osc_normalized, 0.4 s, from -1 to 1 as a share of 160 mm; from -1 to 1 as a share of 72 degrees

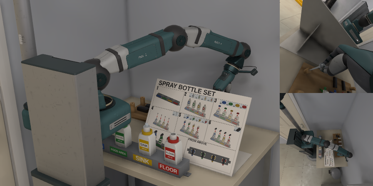R 567 -235 163, 3 10 -99, -96 27 0, 1, tips 15 34 124, 16 57 125, 7 44 67. Base. Camera -944 -948 889, 74 56 -38, 59 -81 -4

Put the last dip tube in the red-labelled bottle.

[-0.004, 0.000, 0.296, -0.005, -0.006, 0.000, 1.00, 0.000, 0.000, 0.000, 0.000, 0.000, 0.000, 0.000, 0.004, -0.018, 0.000, 0.000, 0.000]
